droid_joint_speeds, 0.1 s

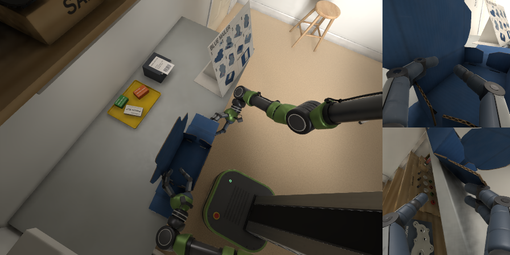R joints 34 12 45 41 -96 -92, 451 -219 790, 40 91 -8, 56 -18 81, 60, tips 0 -40 145, 12 38 146, -12 38 146. L joints 13 3 62 80 -99 -30, 514 83 875, 64 -76 -3, -76 -64 -12, 35, tips 0 21 144, 12 -21 146, -12 -41 147. Torso joints 696. Base. Camera 470 178 1617, 10 -38 -92, -89 -45 9

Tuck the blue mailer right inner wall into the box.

[-0.14, -0.20, 0.62, 0.12, -0.26, 0.25, 0.53, 0.000, 0.000, 0.000, 0.000, 0.000, 0.000, 0.000, 0.000, 0.000, 0.00, 0.00, 0.00, 0.00, 0.00, 0.00, 0.75, 0.000, -0.040, -0.012, 0.000, 0.040, -0.010, 0.000, 0.037, -0.001, 0.000, 0.000, 0.000, 0.00]
